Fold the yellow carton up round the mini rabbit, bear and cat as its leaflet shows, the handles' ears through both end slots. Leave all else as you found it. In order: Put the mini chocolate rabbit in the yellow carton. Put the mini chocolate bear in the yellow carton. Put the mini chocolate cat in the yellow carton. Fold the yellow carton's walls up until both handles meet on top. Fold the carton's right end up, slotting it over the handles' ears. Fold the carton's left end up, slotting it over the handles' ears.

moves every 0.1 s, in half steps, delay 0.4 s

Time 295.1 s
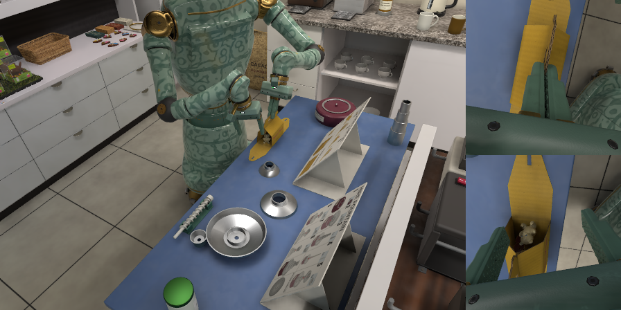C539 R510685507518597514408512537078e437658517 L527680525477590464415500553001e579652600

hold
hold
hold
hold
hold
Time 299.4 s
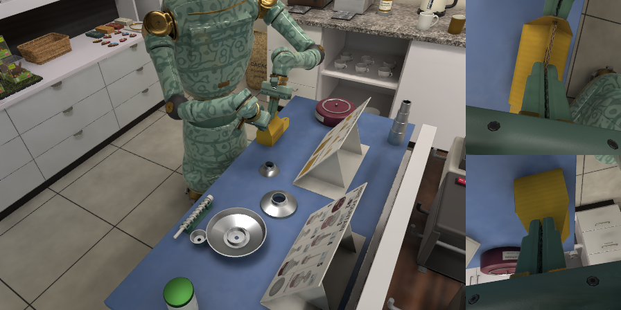C539 R518683512530582549415500553002e441659519 L527680525477590464415500553001e579652601

L510496520
L524496540502500500520
R498500498502500498500 L540500562504500498500
R496500496506500496500 L548508576508500496500
R494500494510500494500 L552516584514500492500
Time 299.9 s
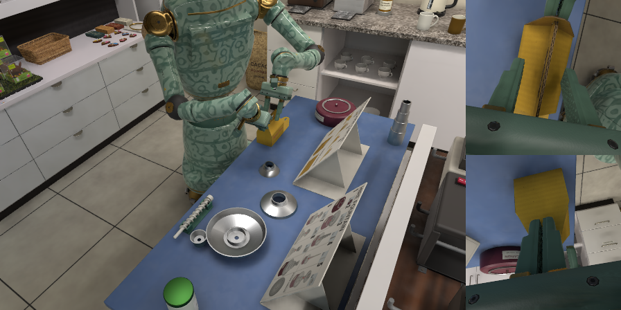C539 R519683513530582549415500552002e441659519 L527681525478590464415500553040e579652601

R494500494510500494500 L552524582520498488500e532480554
R496500494508500494500 L544524568520500488500e522484540
R498500496506500496500 L532518550516500490500
R498500498504500498500 L516508528
hold
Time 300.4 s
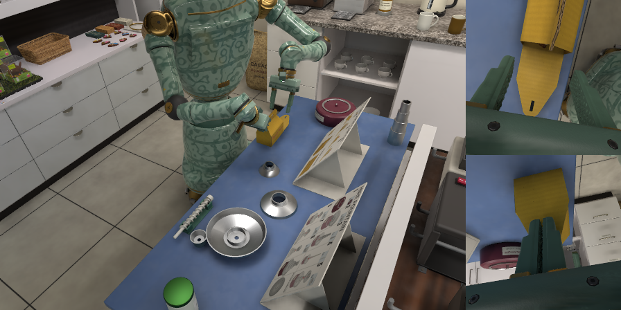C539 R518683511533577554415500552002e440659519 L540684546483595472415500552060e590648618

hold
hold
hold
hold
hold
L512514522486500510460
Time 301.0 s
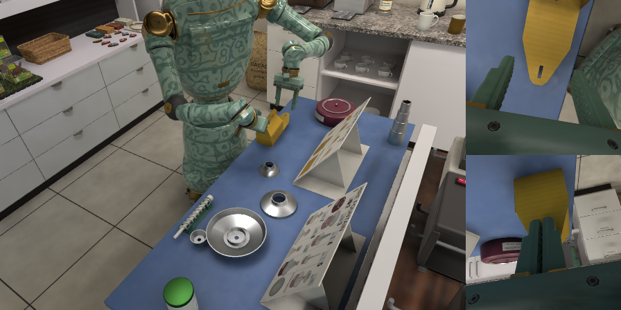C539 R517683511535575556415500552002e440659519 L544686553487597479415500552060e592646622

L524530542472500520460
L530542552466500522460
L528546546466500520488
L516550526476502512500
L504550504488500506500
L490532484492500504500
L484504476492500506500
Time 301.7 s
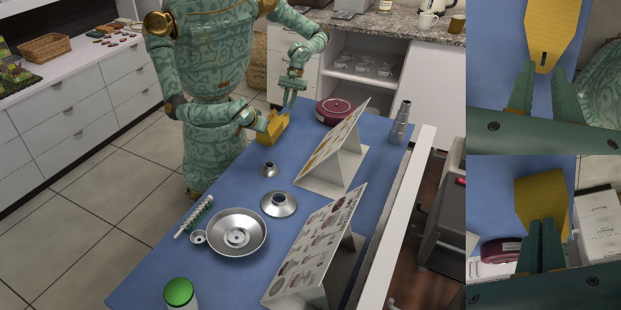C539 R517683511535575556415500552002e440659519 L548691560477590464415499553019e592646643

L484480482494500504500
L490466488
R500500504498500502500 L490456486
R502498506494500502500 L486452478
R504498508492500504500 L478454468
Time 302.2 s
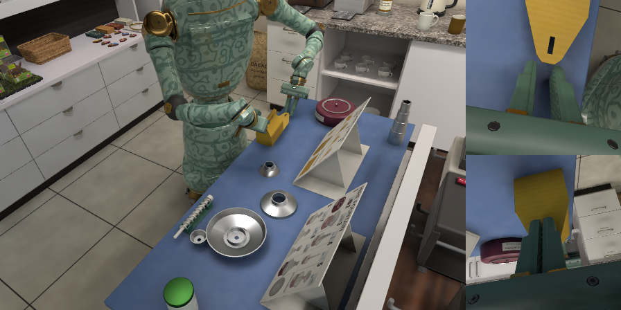C539 R517683511535575556415500552002e440659519 L548700559469582452415500553016e589647653

R506498510490500506500 L472458458
R506498510490500506500 L468466454
R504498508492500506500 L468474454
L472482456
R500500502498500502500 L474486462
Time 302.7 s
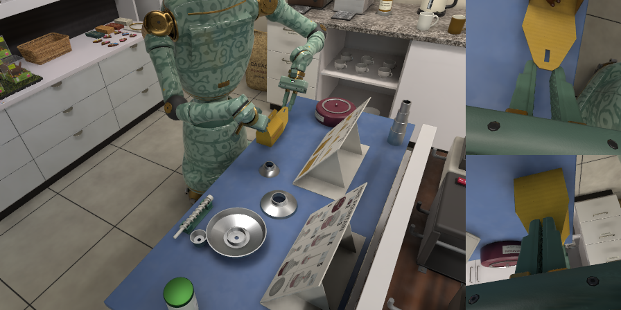C539 R518683512532579552415500553002e441659519 L544689553470582451415500553016e590649644

L480490470
L484494476
L488496482
L492498486
L494498494
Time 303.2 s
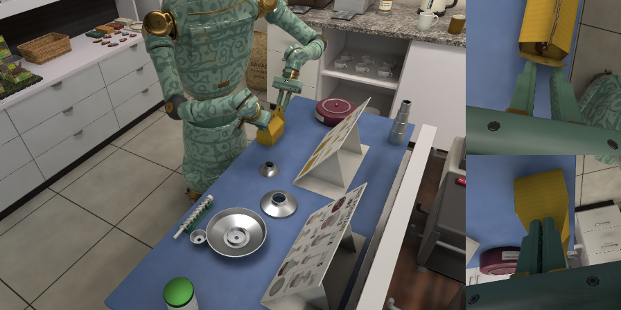C539 R519683513530582548415500552002e441658519 L537683542469582451415500553016e588654629

hold
hold
L498500498
R502500504500500500516 L498500500
L504498510
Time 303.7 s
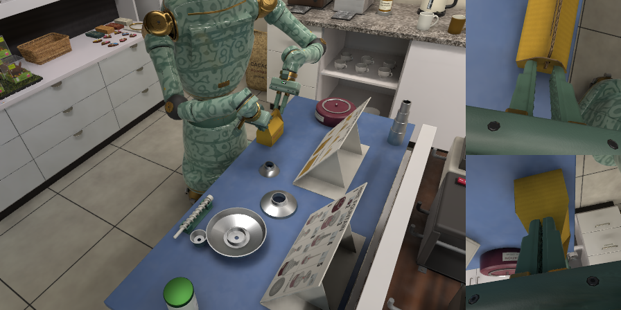C539 R518683512529583548415500552002e441658518 L535683538470582452415500553016e586655625

L512494520500500500524
L516490526
R498496500500500500522 L516482528
R492484488 L518462532
R484468476 L520444534
R474454464 L518446530
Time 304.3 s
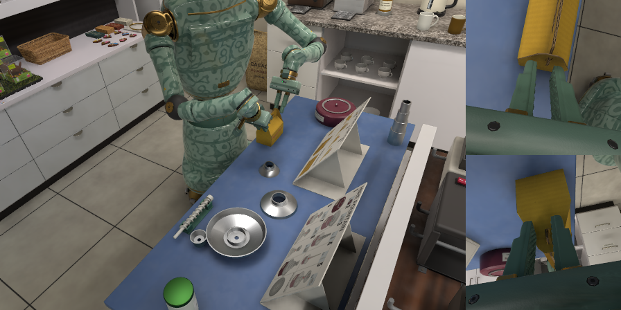C539 R519683513529583548415500552018e441658519 L536683540470582452415500553017e587654628

R470446456e484464466 L514458524e516474518
R474450460 L508476512
R480462470 L502492504
R488480484
hold
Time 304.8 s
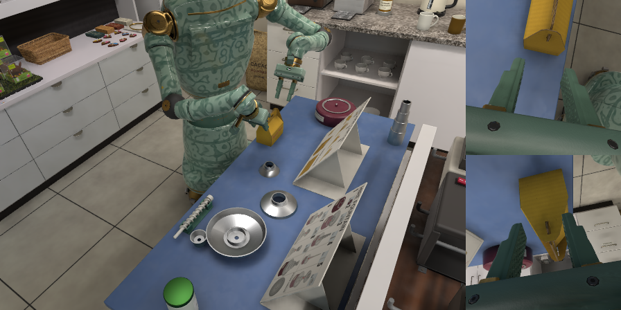C539 R516677508529583548415500552040e439654514 L541672548470582451415500553040e594645634

hold
hold
hold
hold
hold
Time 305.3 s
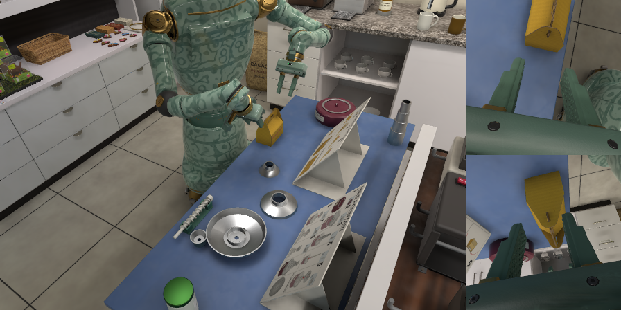C539 R511669501529583548415500552040e436648509 L542669550470582452415500553040e595644636

hold
hold
hold
hold
hold
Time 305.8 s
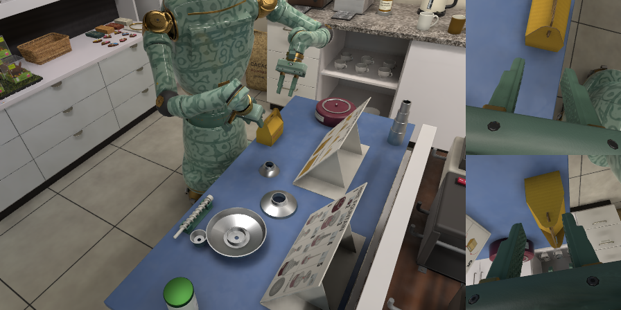C539 R511669501529583548415500552040e436648509 L542669550470582452415500553040e595644635

hold
hold
hold
hold
hold
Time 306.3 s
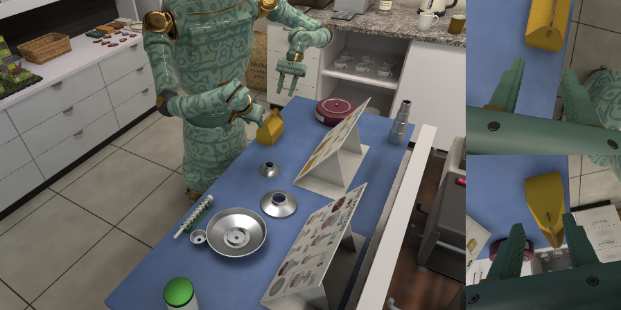C539 R511669501529583548415500552040e436648509 L542669550470582452415500553040e595644635

done
